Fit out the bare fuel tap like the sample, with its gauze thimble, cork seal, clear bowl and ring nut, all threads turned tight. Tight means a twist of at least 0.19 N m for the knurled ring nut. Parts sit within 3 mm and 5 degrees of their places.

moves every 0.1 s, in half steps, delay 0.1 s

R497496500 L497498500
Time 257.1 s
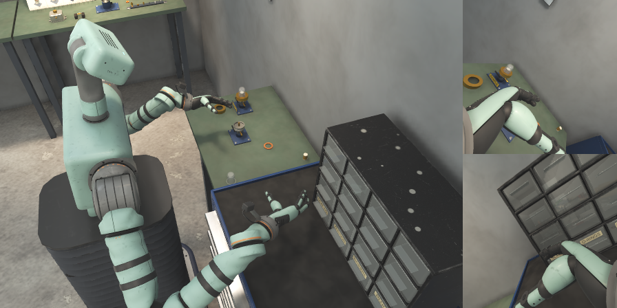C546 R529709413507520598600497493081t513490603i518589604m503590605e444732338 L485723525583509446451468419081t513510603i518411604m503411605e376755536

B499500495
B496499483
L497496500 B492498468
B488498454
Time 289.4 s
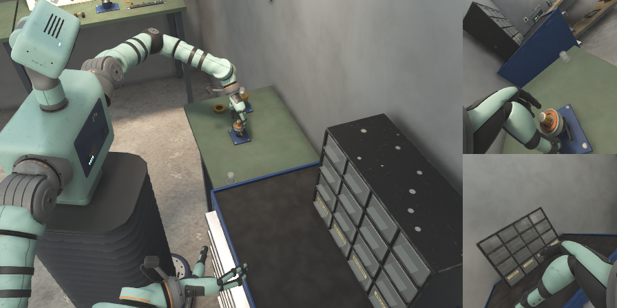C546 R488693356546520586588497453081t513490603i518589604m503590605e377700314 L499749536502600497442504581040t513499604i513429605m505463563e420680572

L494472478492490504500t500494500
L492478465488484509500
L492488455484480510500
L491500447480476512500
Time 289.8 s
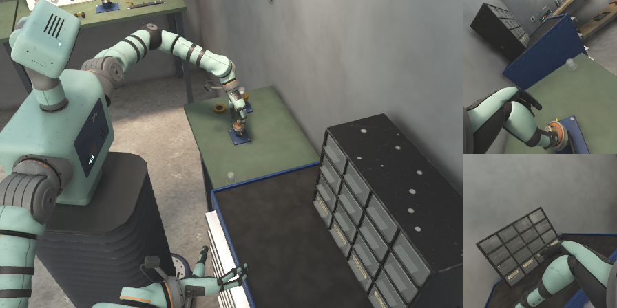C546 R488693356546520586588497453081t513490603i518589604m503590605e377700314 L498743530498599490434506575030t513490604i513431605m505463563e420676573

L490506444477472513500
L492504443477472513500
L490504441479474514500
L489506443479474514500
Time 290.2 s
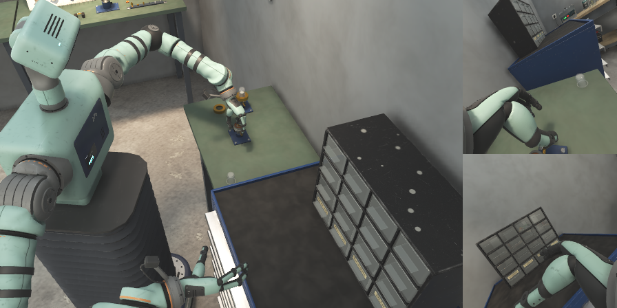C546 R488693356546520586588497453081t513490603i518589604m503590605e377700314 L496744516492596473420510559030t513490604i513431605m505463563e421678572

L489506443477474513500
L489506443477472513500
L489506443479472514500
L489506443480472512500
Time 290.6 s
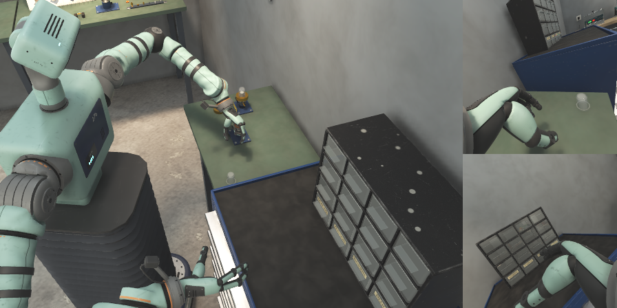C546 R488693356546520586588497453081t513490603i518589604m503590605e377700314 L494746505489590457409509541030t513490604i513431605m505463563e423679571

L488508445479474514500
L488510447477474513500
L490512457481476511500
L493510469484478510500
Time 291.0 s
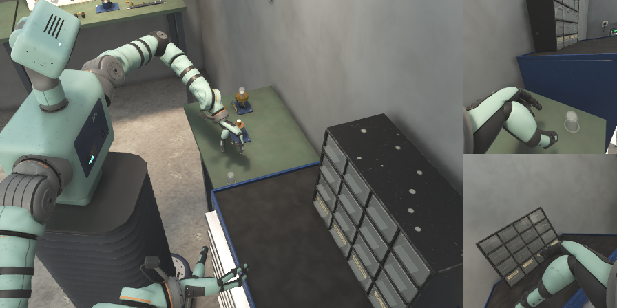C546 R488693356546520586588497453081t513490603i518589604m503590605e377700314 L492748490491579440402504519030t513490604i513431605m505463563e424688569

L496508482487484507500
L499508492492490504500
hold
L497500500500498500500
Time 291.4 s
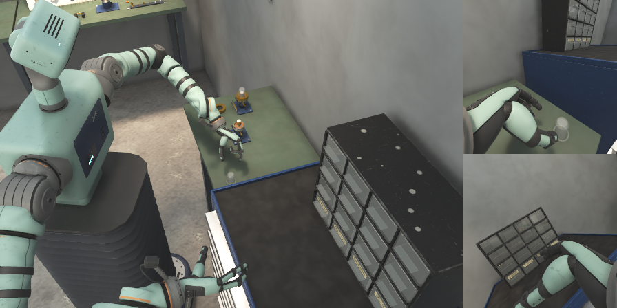C546 R488693356546520586588497453081t513490603i518589604m503590605e377700314 L491751487494574433400500509030t513490604i513431605m505463563e421695568

hold
hold
L498504493t500498500i500503500
L498514486t500496500i500504500m500500499
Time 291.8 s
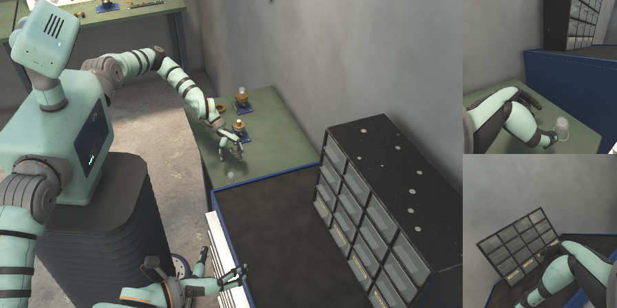C546 R488693356546520586588497453081t513490603i518589604m503590605e377700314 L491751486494574433400500508030t513490604i513431605m505463563e421697567

L497526475t500498500i500502500m500500499
L496534466t500497500i500503500
L496532466t500500501i500500501m500500501
L495526473m500500501
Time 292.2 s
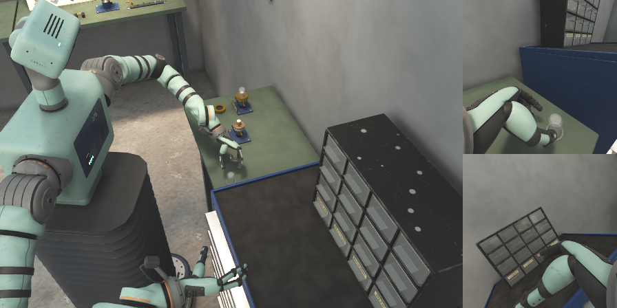C546 R488693356546520586588497453081t513490603i518589604m503590605e377700314 L491756481494574433400500508026t513487604i513434605m505463562e421704564

L496518482i500499500
L496508492
L497502498
hold
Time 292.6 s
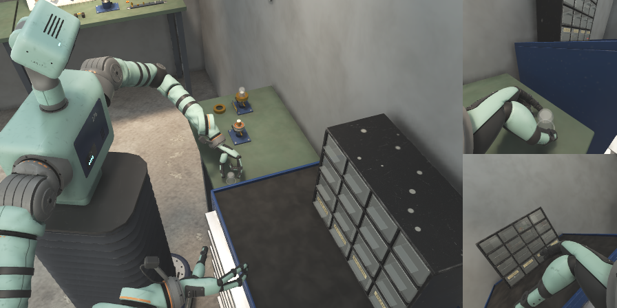C546 R488693356546520586588497453081t513490603i518589604m503590605e377700314 L490761477494574433400500508026t513487605i513434605m505463563e421710560

hold
hold
Lt500494499i500505500
hold
hold
